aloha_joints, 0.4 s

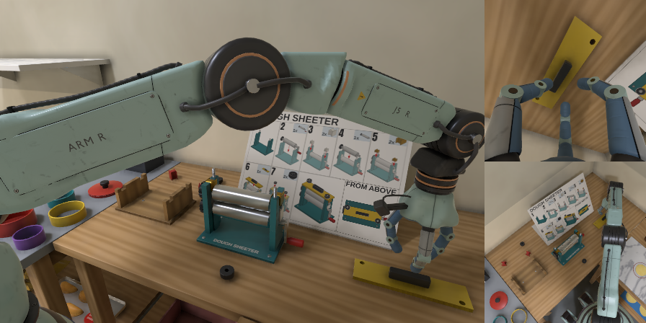R joints 53 61 44 8 70 -55, 393 -551 64, 0 0 -100, 100 0 0, 45, tips 0 -31 146, 26 15 147, -27 16 147. Torso joints 243. Base. Camera -133 -422 448, 84 37 -39, 40 -92 -2
[0.925, 1.065, 0.763, 0.140, 1.215, -0.963, 0.32, 0.000, -0.031, 0.146, 0.026, 0.015, 0.147, -0.027, 0.016, 0.147, 0.243, 0.000, 0.000, 0.000]

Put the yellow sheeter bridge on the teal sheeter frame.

[0.919, 1.094, 0.792, 0.142, 1.157, -0.965, 0.26, 0.000, -0.027, 0.146, 0.021, 0.013, 0.147, -0.023, 0.013, 0.147, 0.243, 0.000, 0.000, 0.000]
